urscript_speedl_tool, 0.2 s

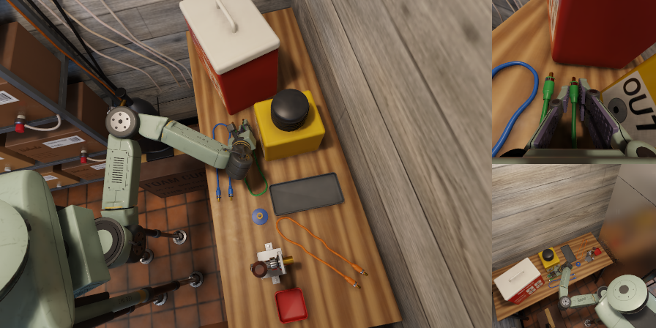R -86 864 456, 1 58 82, 91 -34 23, 15. Base. Camera 1767, -9 94 33, 100 9 0

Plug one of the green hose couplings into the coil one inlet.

speedl(in_tool([0.073, 0.015, -0.058, -0.17, -0.09, 0.15]), a=5)
rq_move(255)
set_base([0.000, 0.000, 0.00])
